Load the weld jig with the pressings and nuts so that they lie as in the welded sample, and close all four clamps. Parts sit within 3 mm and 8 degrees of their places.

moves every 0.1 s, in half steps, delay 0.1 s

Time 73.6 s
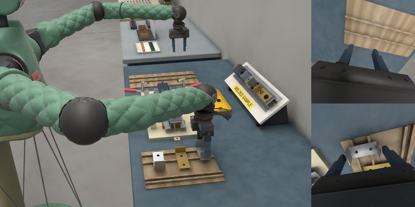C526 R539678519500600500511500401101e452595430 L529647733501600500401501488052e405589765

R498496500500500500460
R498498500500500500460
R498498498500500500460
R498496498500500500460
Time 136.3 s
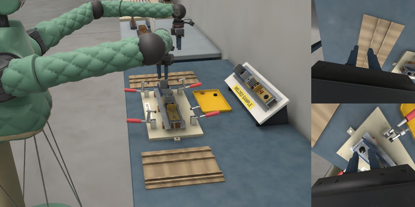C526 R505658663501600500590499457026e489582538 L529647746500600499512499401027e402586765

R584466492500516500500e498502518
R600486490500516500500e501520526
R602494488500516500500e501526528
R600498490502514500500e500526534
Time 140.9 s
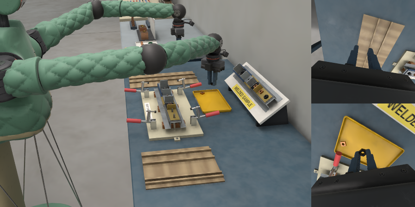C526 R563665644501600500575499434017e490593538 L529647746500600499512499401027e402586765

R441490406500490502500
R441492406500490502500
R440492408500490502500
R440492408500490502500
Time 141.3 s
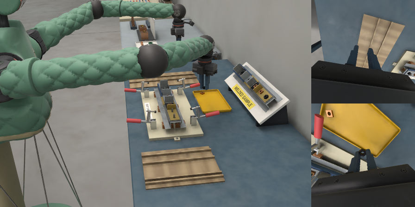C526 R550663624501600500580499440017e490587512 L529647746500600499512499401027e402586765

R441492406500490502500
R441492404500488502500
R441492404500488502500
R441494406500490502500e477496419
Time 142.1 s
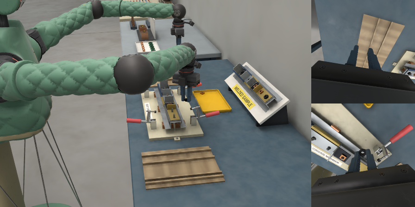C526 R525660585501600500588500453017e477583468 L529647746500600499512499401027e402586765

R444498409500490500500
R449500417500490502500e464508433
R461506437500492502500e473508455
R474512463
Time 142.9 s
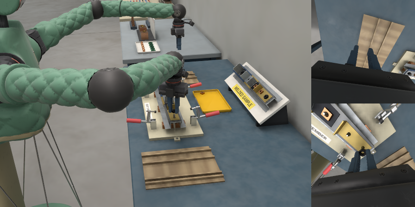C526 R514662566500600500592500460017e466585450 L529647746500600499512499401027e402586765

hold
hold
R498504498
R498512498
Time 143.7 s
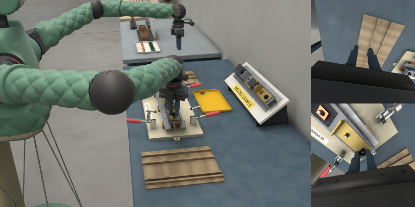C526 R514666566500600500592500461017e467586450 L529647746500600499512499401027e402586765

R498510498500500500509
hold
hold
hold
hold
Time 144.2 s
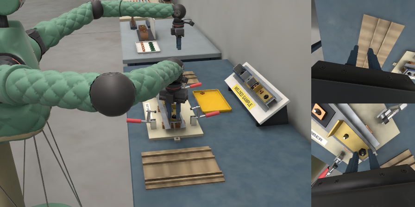C526 R514669566500600500592500461026e467588450 L529647746500600499512499401027e402586765

R498480498
R500460502500498500500
R506444517502490502500e513480526
R516442536504480502500
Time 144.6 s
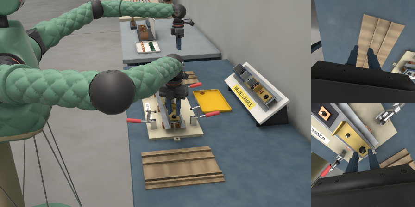C526 R514663567500600500593500462026e467586450 L529647746500600499512499401027e402586765

R531458564506474503500
R540482587507472505500
R545496598507472505500
R547498600510472503500e552518603
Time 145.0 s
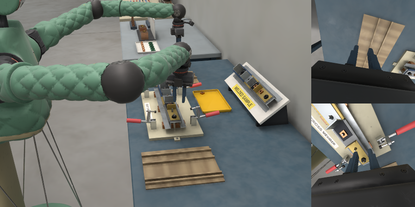C526 R523656585495600504598505483026e476585466 L529647746500600499512499401027e403586765

R547498598510472503500
R545494598510472503500
R545496598510472501500
R547496598510472501500
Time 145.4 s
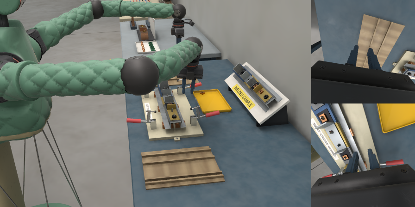C526 R533656607491599510600509505026e485588486 L529647746500600499512499401027e402586765

R547498598510472501500
R547498596510474499500e526528618
R545498596512474499500
R545496598512472499500
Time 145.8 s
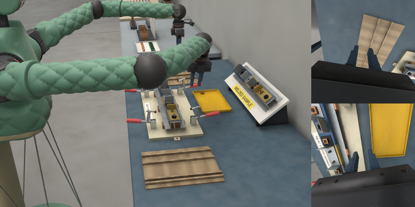C526 R544656629487598515596509526026e490593509 L529647746500600499512499401027e402586765

R547496598512472499500
R545498596512474499500
R545510598512470497500
R544522590512468497500
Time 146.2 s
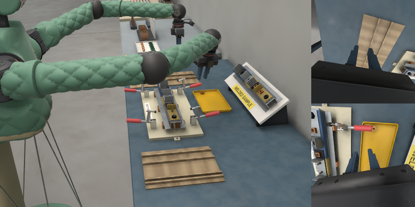C526 R553656648483597519590507544026e491597527 L529647746500600499512499401027e402586765

R529550562512470497500
R514570534514474498500
R505568511510482497500
R498546500506490497500
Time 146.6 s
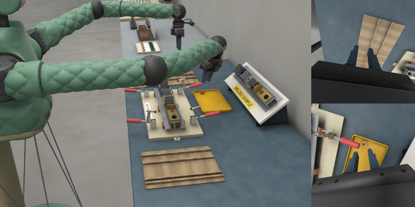C526 R559670660479595524578501563026e490610547 L529647746500600499512499401027e402586765

R494520499
R496506498
hold
R498498498500498500500
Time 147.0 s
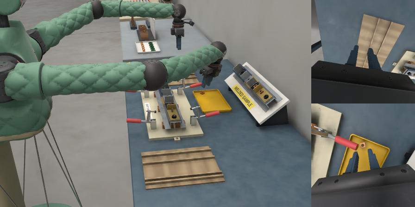C526 R559673660479595525577500564026e490612547 L529647746500600499512499401027e402586765

hold
hold
R494510501
R489524505502502500500
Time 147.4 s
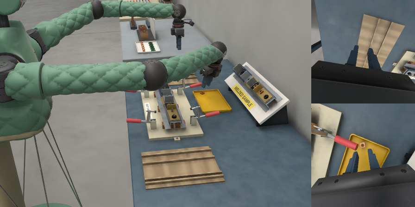C526 R559674661479595525576500565026e490612547 L529647746500600499512499401027e402586765

R487538509
R487544509502500502500
R489536509
R494522503
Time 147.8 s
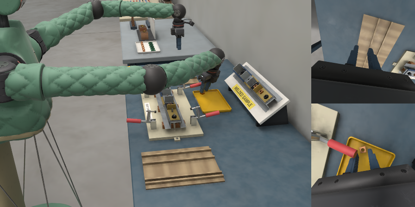C526 R556683663478594526576500565026e489618549 L529647746500600499512499401027e402586765

R496506500
hold
hold
R496496498500500500474
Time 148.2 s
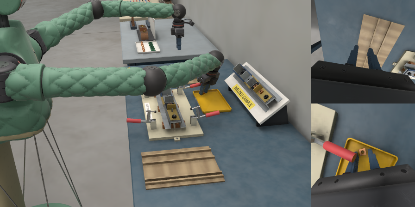C526 R556685663478594526576500565026e489618549 L529647746500600499512499401027e402586765

R496498498
hold
hold
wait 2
R503480492
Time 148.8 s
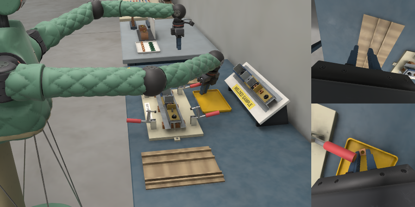C526 R556685664478594526576500565017e489619549 L529647746500600499512499401027e402586765

R508462487
R510444485
R508434485
R506414487500506500500e499460522
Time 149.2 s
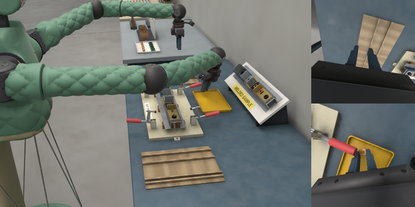C526 R558677661478594526576500565017e490613547 L529647746500600499512499401027e402586765

R501398492500510500500
R497386494498512498500
R491390487498514498500
R480398463500516500500
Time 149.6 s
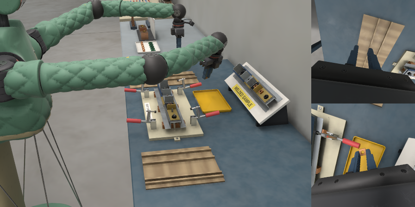C526 R559659660480594527580500560017e490603544 L529647746500600499512499401027e402585765

R467418440500516500500
R455448418500516500500
R447474407500514502500
R443492403500514502500
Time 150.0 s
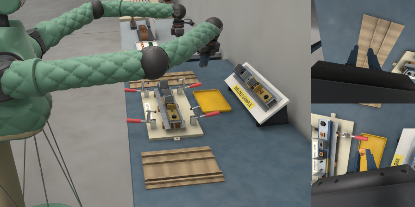C526 R552641649485595528587499549017e491593525 L529647746500600499512499401027e402585765

R443498401500514502500
R441500400500512502500e484504395
R441500400500512502500e480502399
R443498401500512502500e475502402
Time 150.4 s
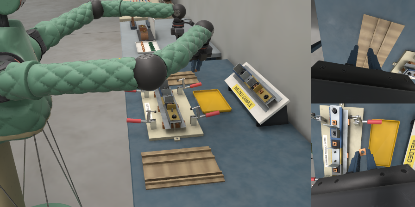C526 R539640626488595530592499539017e487591492 L529647746500600499512499401027e402586765

R444498399500514500500
R441500400500514500500
R441500400500512502500
R443502401500512502500
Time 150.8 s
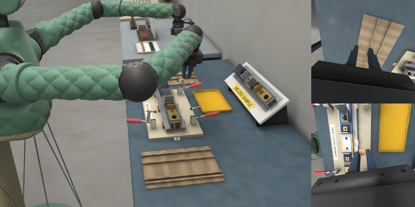C526 R528640607491595531595499531017e480590474 L529647746500600499512499401027e402586765

R445504401500512502500e454508410
R445520403502514502500e450512412
R450538413502516502500
R466566444500516502500
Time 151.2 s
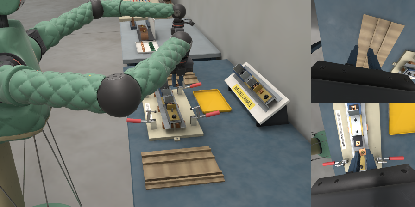C526 R515644584494594533598499520017e466593448 L529647746500600499512499401027e402586765

R487584476500512500500
R497578494500508500500
R498550498
R496524498
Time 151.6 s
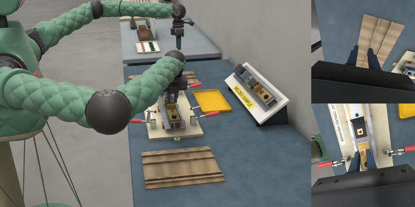C526 R513659580496594533599500512017e465600445 L529647746500600499512499401027e403586765

hold
hold
hold
hold
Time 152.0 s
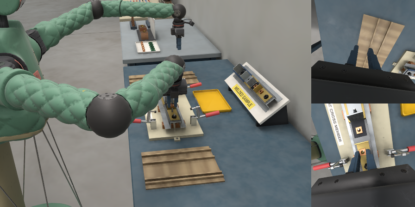C526 R512661579496594533599500511017e464600445 L529647746500600499512499401027e402586765

hold
R500500498
R500500498
hold
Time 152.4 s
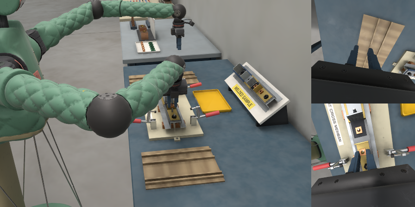C526 R513662580496594533599500511017e465600445 L529647746500600499512499401027e402586765

hold
R498502500504502500500
R498506502506502501500
R498512500504502500500
R498516500e507506509
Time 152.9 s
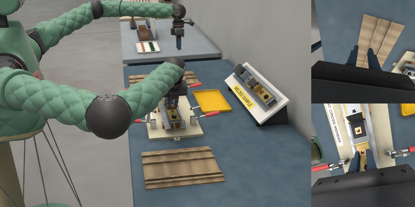C526 R513663580496593536599500511017e464602444 L529647746500600499512499401027e402586765

R498520498
R498518498500500500510
R498512498500500500509
hold
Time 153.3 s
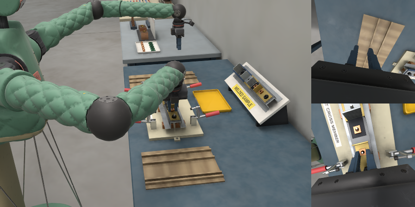C526 R513668580496593536599500510020e465603444 L529647746500600499512499401027e402586765

R498498498
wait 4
R496496498
hold
hold
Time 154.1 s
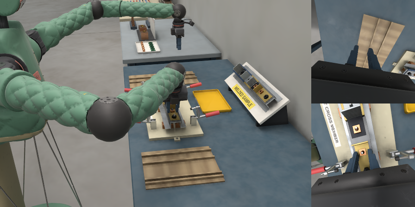C526 R513668580496593536599500510026e464603444 L529647746500600499512499401027e402586765

hold
R498480498 L502496482500500502500
R498460498500502500500 L507498461500500504500e541494479
R500436496495514507500 L514498435499500506500e558492469
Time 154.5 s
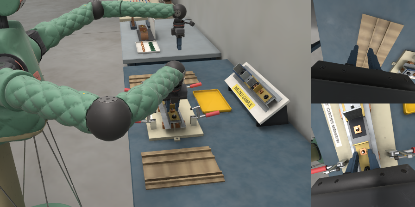C526 R513665580496593536600500510026e464602444 L530647743499600499512499401027e403586765

R505422495490528517503 L520498416499500508500e569494460
R525426497485542524500 L521502404499500510500e578498453
R548440500480550530500 L525500394499500512503e581500447
R571464498478554530500 L525500394499500512500e581500443
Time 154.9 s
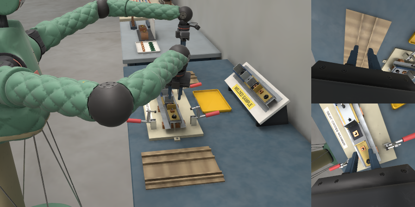C526 R516651580491595529598514485029e466594447 L534648726493600499512499401027e413584759

R587478498477554525500 L527502394499500512500e584500437
R597488497475554523500 L525498394499500510500e580502437
R597494499475552521503 L522498396499500510500e580504433
R597500499473552521500 L523498394499500510500e583508427
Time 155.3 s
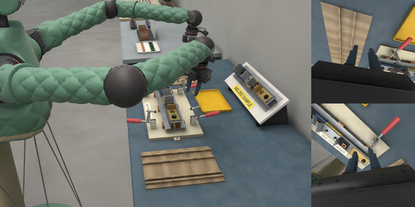C526 R539647580480596517576526441029e476586466 L541649701483599497512500401030e430582746

R595508499472552519504 L523500394499500512500e580508423
R581522497470552517500 L522500398499500512503e578512421
R567538498468554516500 L524500396499500510500e579514415
R541564495466554514500 L523510394499500512500e577522410
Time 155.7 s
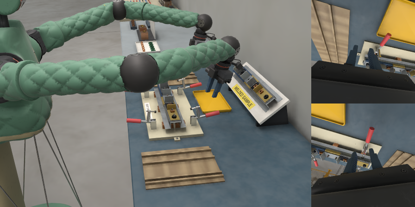C526 R557652580470595506543519412033e484585486 L546650678474597497512500401033e444582731

R515584494466550512500 L520526402499500512500e575532410
R497588494471540507500 L513554425499500512500e564548423
R489576495481526504500 L505576458499500512500e549558439
R484556496490514501500 L494580483499500510500
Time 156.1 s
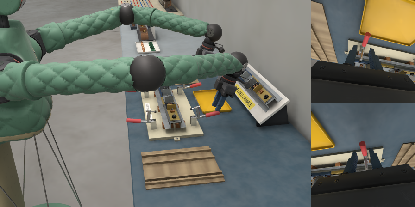C526 R559668579464593497515503401033e487589494 L550659663466594496512500401033e452586721

R484538496 L487574494499500506500
R488516499 L484556498
R494504499500498500467 L484536498500500500468
L490516499
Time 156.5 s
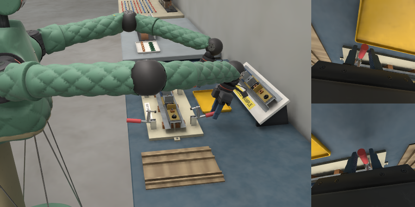C526 R557675579463593495512500401026e487593494 L547674662462593496512500401033e455596719

hold
hold
hold
hold
R496490498503500494500 L498490500501500494500
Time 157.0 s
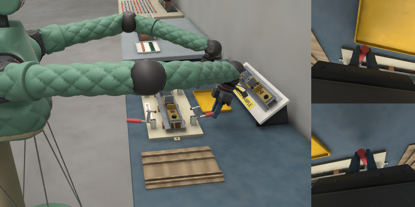C526 R557675578463593495512500401018e487593494 L547675662462593495512500401018e455597719

R494482499503500488500 L496482500501500488500e498492500
R490468499502500480500 L490468497503500478500e488480515
R486456496503500474500 L486454498503500472500e479474526
R478450495504500470500 L478448497504500470500
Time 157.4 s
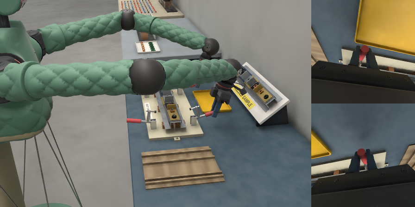C526 R556672578474597497512500401018e484587487 L547672662474597497512500401018e450590726

R472450495504500468500 L474450497504500468500
R468454494504500466500 L468454496504500466500
R466460494504500466500 L464458496504500466500
R462466494504500468500 L460466495504500468500e464480534
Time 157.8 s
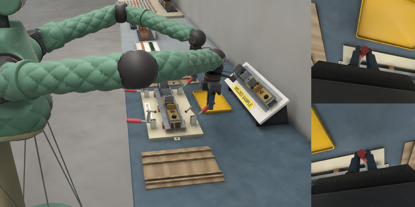C526 R551662578500600500512500401018e478578474 L542663661500600500511500401018e439583737

R459470493504500468500 L458470495504500468500
R457476493504502470500 L456476495504500470500
R455480493504502470500 L454480495504500470500
R461488493503500476500 L460488495503500476500
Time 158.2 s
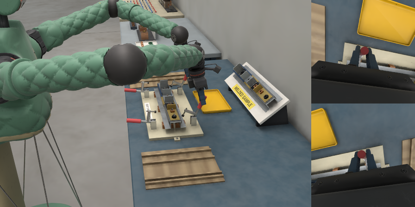C526 R544657577522597502511500401018e473572467 L535657660522598502512500401018e431580744

R468492494502500482500e493496489 L468492496502500482500
R476496495502500486500e496496496 L476496497502500486500
R480498496501500488500 L478498497501500488500
R482498496501500490500 L480500498501500490500
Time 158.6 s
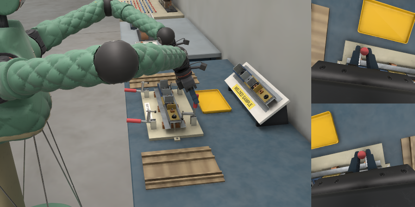C526 R537656576539592504511500401018e469569461 L528655659539592504511500401018e423580750

R486498498503500492515 L484500498499500492515
R492498499500500496500 L490500499
hold
hold
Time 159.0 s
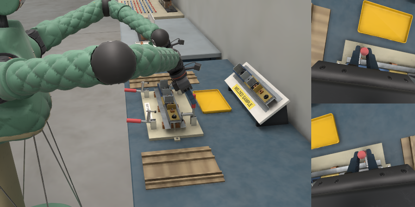C526 R535656576544590505511500401033e468569460 L526656659544590505511500401033e422580752

R496496498
hold
hold
R498498500
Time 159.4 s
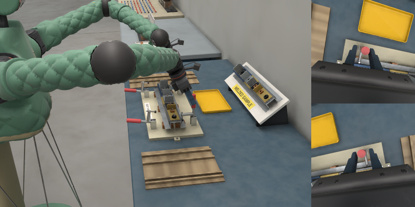C526 R535656576544590505511500401033e468569459 L525656659543590504511499401033e421580752

hold
hold
hold
R498482498 L498480498e509490491
R496462498 L494460497
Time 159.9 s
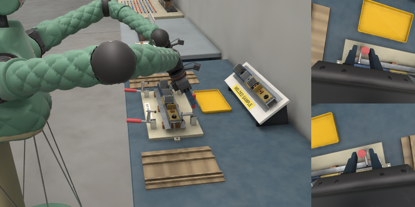C526 R535655576543590505511500401033e468569459 L525655659543590504511499401033e421579752

R484440496500500504500 L480442496501500506500
R468432494499500510500 L462438496501500512500
R438444493498500514500e487476492 L439446491498500516500e488480503
R411466489498500516500e484482486 L417466488498500518500e483484508
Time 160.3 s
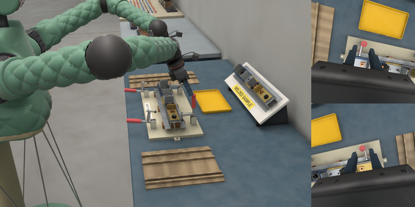C526 R528643575538592504511500401033e464563457 L518643658537593504511500401033e418574753

R399484486498500514500e484492480 L403482488498500516500e478492512
R393496485498500514500e486498480 L395492488498498516500e476500515
R393500485498500514500e488500482 L395498486498498518500e478502516
R393502485498500516500e488500482 L393500485498500518500e478504514
